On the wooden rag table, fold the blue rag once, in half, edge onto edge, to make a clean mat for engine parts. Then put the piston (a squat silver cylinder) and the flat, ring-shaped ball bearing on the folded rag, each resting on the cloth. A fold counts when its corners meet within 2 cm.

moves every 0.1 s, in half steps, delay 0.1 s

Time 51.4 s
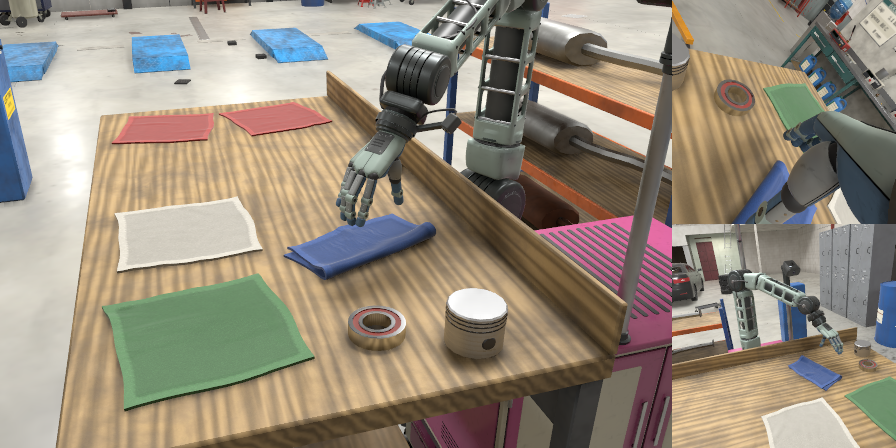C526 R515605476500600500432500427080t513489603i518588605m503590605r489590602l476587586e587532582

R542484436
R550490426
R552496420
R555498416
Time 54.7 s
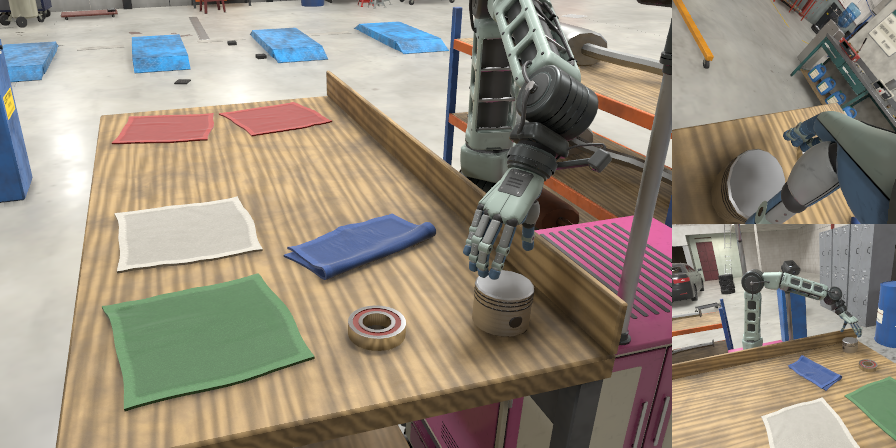C526 R557608442501600500432501427080t513489603i518588605m503590605r489590602l476587586e575533564

hold
R502498500
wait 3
R502516500
R500534498
R500538500
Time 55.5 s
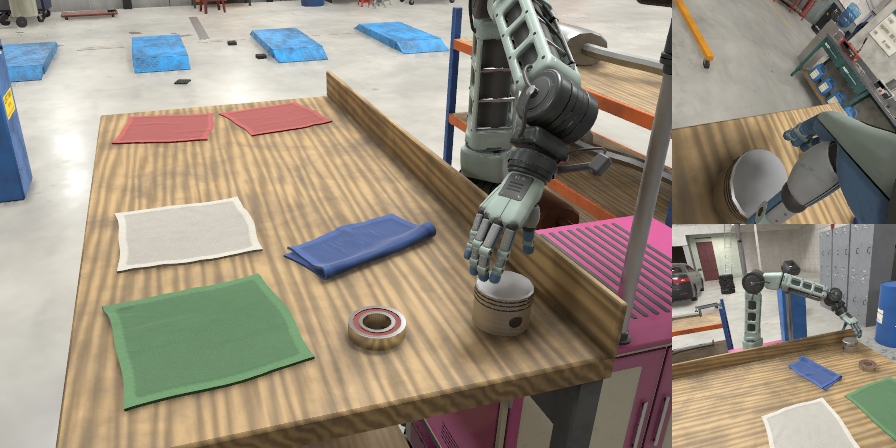C526 R557610442501600500432500427080t513489603i518588605m503590605r489590602l476587586e575533563

R502536502
R502534500
R502530500
R502516500
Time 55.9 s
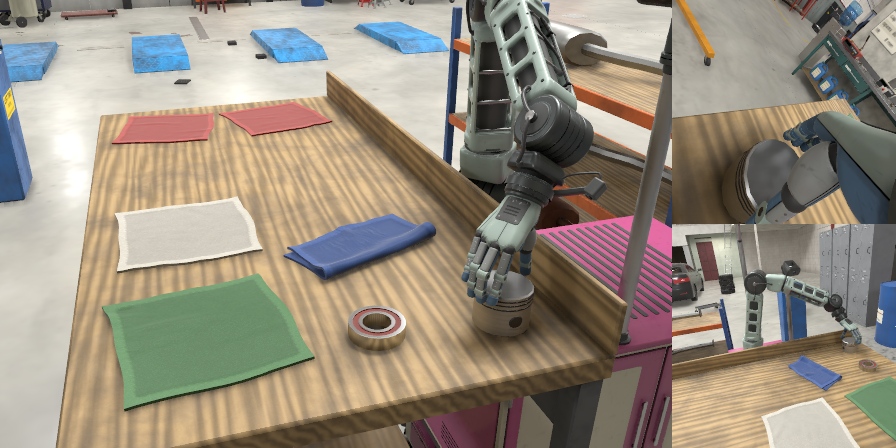C526 R557619441501600500432501427080t513489603i518588605m503590605r489590602l476587586e573534560

R500504502
hold
hold
Rt500504501i500496501m500496500r500496500l501497502
Rt500505502i500495501m500495500r500495500
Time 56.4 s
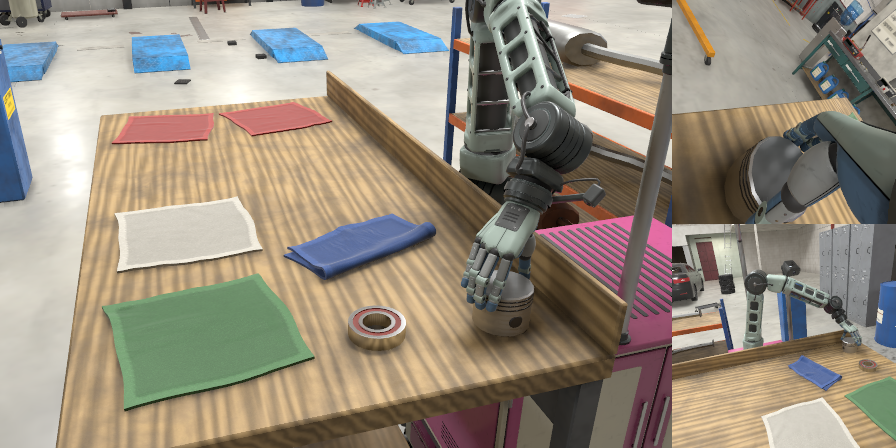C526 R557620441501600500432501427080t513489603i518587605m503589605r489589602l476587586e573534560

Rt500501500i500498500m500495500
Ri500502499m500495500r500496500l500497501
Rt500501500m500495500r500495500l500497501
Rt500502501m500495500l500499501
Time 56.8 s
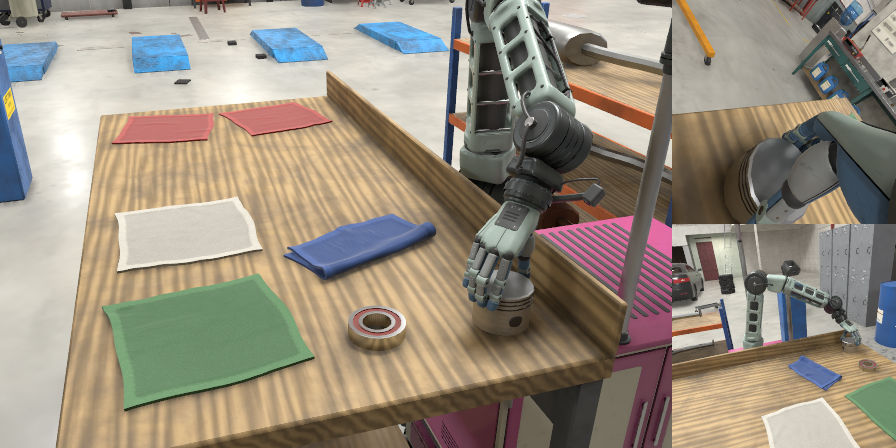C526 R557620441501600500432500427080t512487602i518585606m503583605r489584602l477583588e573534560

Rm500495500r500495500l500497502
Rt500504502m500499500r500497500l500492503
Rt501521505i500493502m500496500l500498501
Rt501541503i499483503m500491500
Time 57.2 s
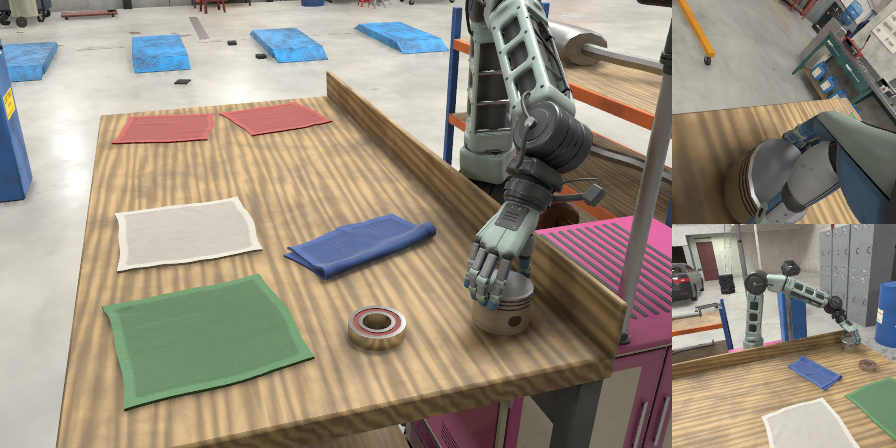C526 R557620441501600500432501427080t512489603i518584606m503580605r489579602l477577591e573534560

R502496502t502555498i499475502m500486499l500503499
R498482504t502551497i499475502m501483499r501493500
R494464512i499474501m501480498r501491500l500499500
R486448532
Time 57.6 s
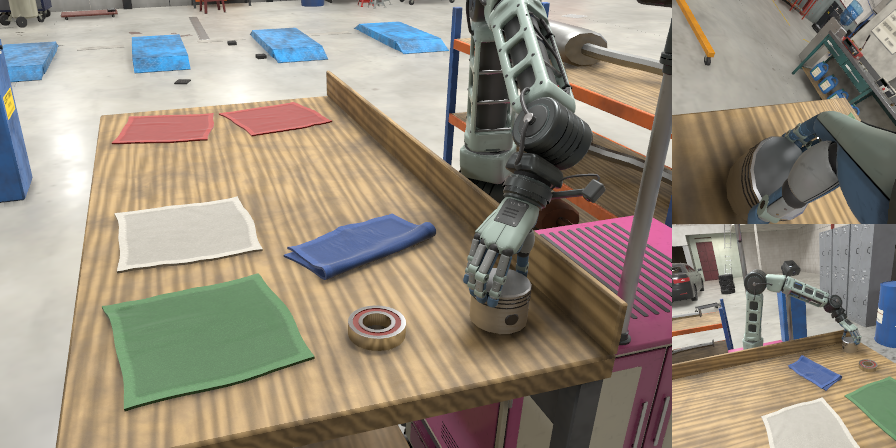C526 R557617442501600500432501427073t513497605i518583606m502583605r489580602l477580590e573534561

R474442554t500547496
R462460574
R453482588
R449494594
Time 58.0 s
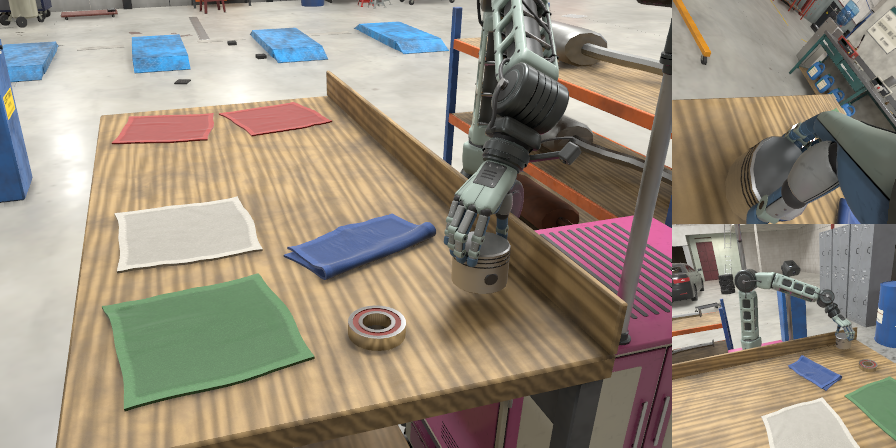C526 R550609455501600500432500427073t514496605i518581606m502582605r489579602l477579590e581532573

R449498594t498547496m502479498r501491500
R449498596e540504566
R451496594e532506562
R451496594e530508560
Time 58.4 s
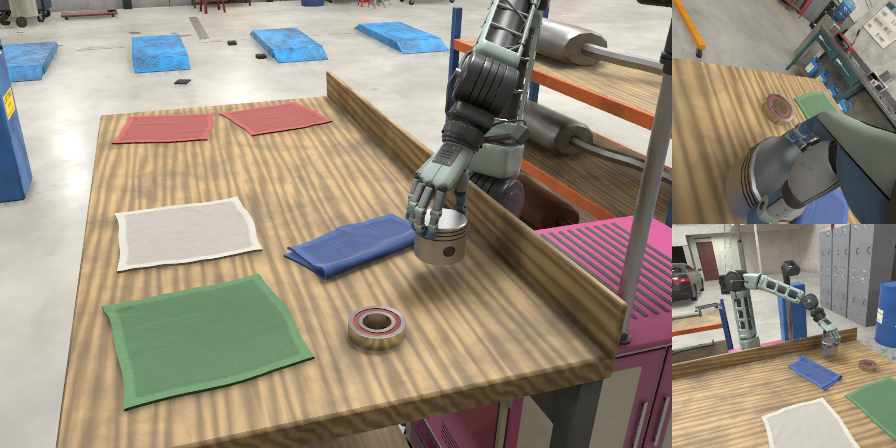C526 R538609475501600500432500427073t513496605i518581606m503582605r489579602l477579590e592532588

R449496594
R451496592
R451498592t498546496
R458508580
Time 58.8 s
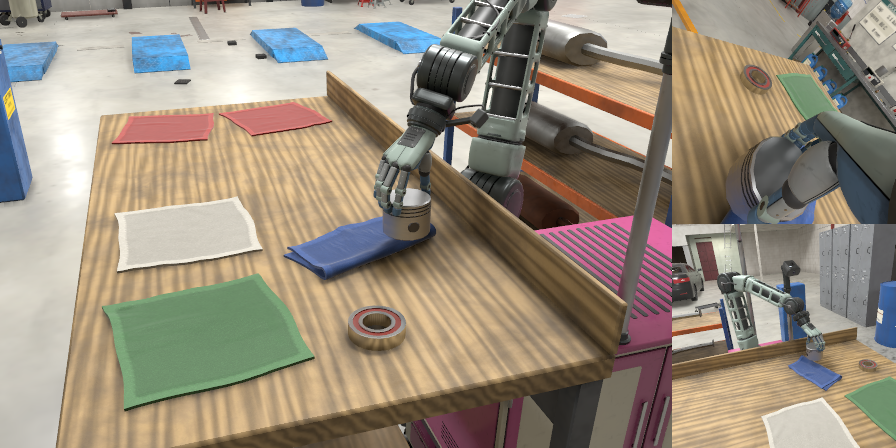C526 R527609496500600500432500427073t513496605i518581606m503582605r489579602l477579590e598534600

R468518562
R478526540
R490528520
R498526506
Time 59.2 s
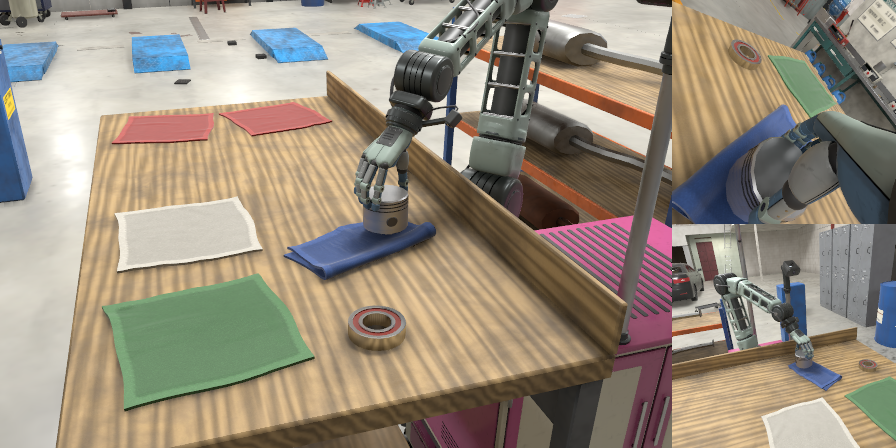C526 R520615508500600500432500427073t512496605i518581607m503582606r489579602l477579590e599536607

R502520502
R502510500
hold
hold
R502502500t499523502i499488502m501489500r501495500
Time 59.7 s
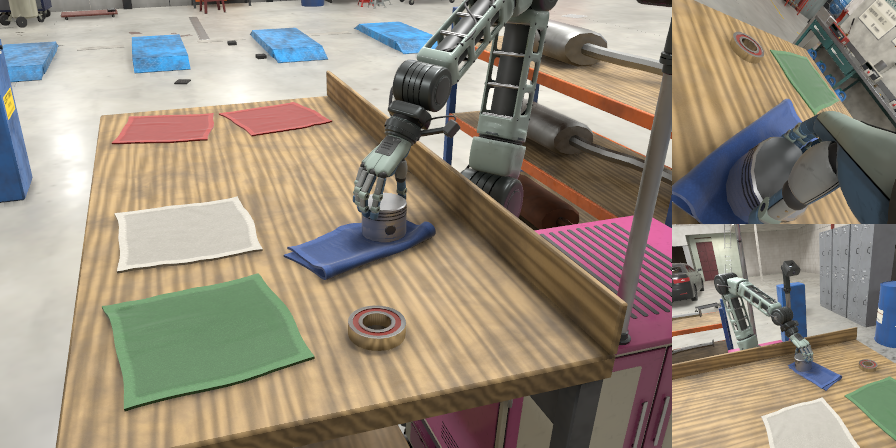C526 R520617508500600500432500427073t512496605i518581607m503582605r489579602l477579590e599535606

Rt500499500i500499500m500499500r500500501
Rt500499500i500501500m500502500r500502500l500502500
Rt500499500i500502500m500503500r500503500l500501500
Rt500499500i500503500m500504500r500504500l501502499
R502502500m500503500l500503499
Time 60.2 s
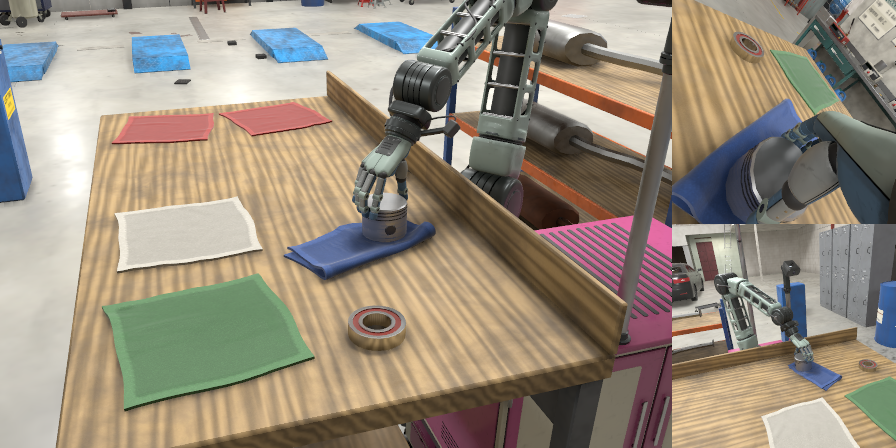C526 R520617508500600500432500427080t512492604i519585606m503584605r489581602l476581590e599535606

Rt499500500r500502500
Rt499500500
Ri500499501
hold
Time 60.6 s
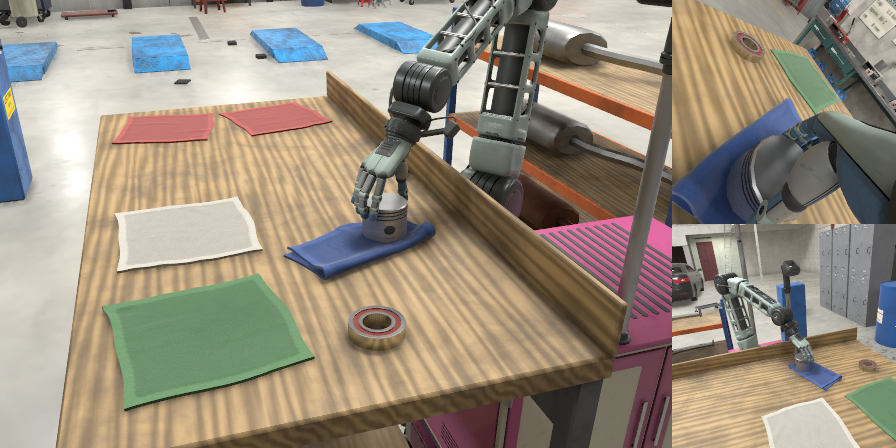C526 R520618508500600500432500427080t512491604i519585605m503587606r489584602l476583588e598535606

hold
Rt500501500i499497501
R502490500500498500500
R502472500500494500500
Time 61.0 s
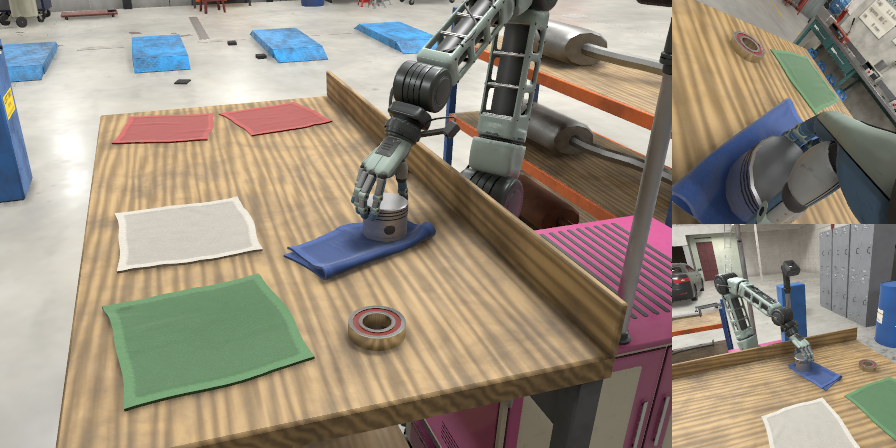C526 R520618508500600500432500427080t512491603i519585606m503587606r489584602l476583588e598535606

R500456488500488500500
R498450468500484500500i500502499m500502500r500505500l500502499
R494458442500482500500t500499500i500504499r500506500l500506496
R493476416500478500500t501498500i500505499m501502500l500505497
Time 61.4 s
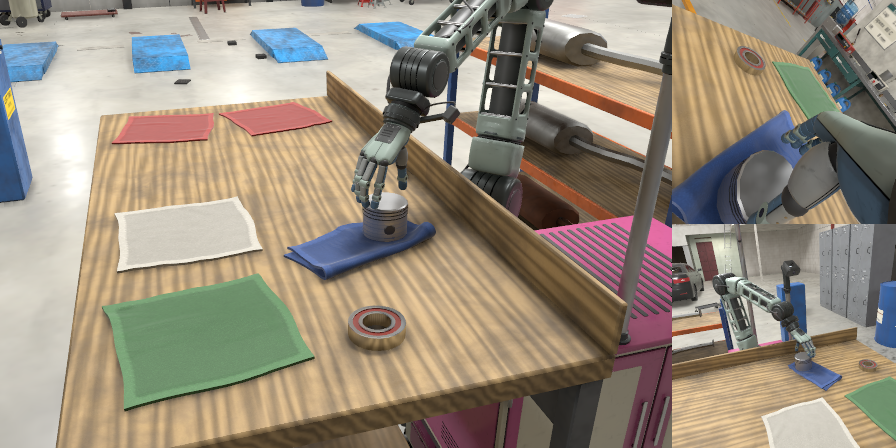C526 R520610505500600500438500422080t512492604i518583606m503587606r489585602l476584588e596535607

R491490400500476500500
R491496396500476500500i500504499r501501500
R493498396500476500500
R493500398498476500500l500501499
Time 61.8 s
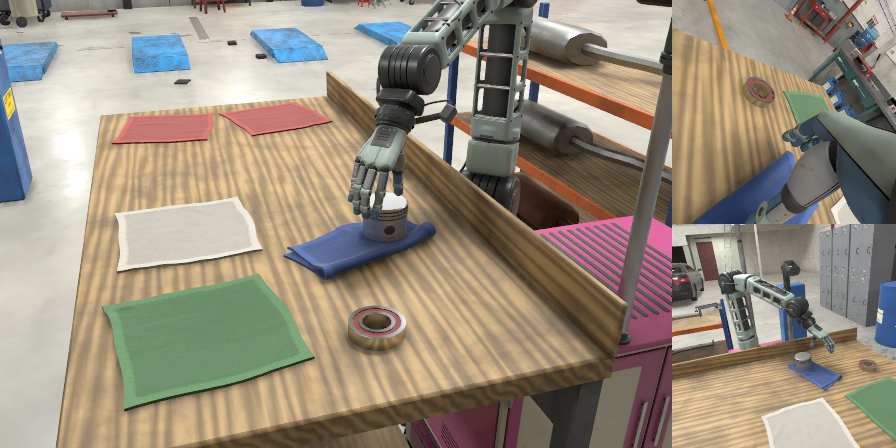C526 R518607485500600500453500412080t513490603i518587605m504589606r489590602l477587586e584532592

R491500396498474500500
R491498396500476500500
R491500396500476500500
R493506400498476500500
